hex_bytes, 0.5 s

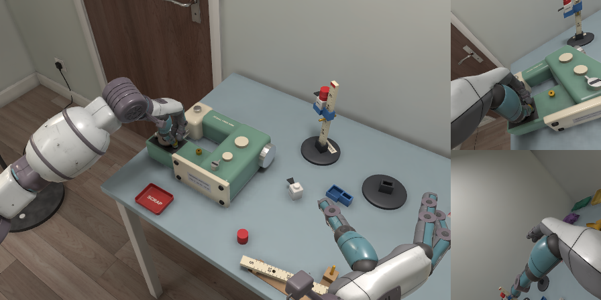R 209 481 337, 12 15 98, 99 -13 -10, 119, tips 21 -14 152, 30 130 154, 6 130 155. L -172 814 830, 2 100 2, -49 3 -87, 1, tips 22 -49 152, 34 -70 154, 9 -71 154. Base. Camera 931, -2 72 69, 100 2 0

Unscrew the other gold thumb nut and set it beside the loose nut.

800800800800800800000800800800800800800800800800800800800800800800CE97FD83D8018017C98048067CA7F8800800800
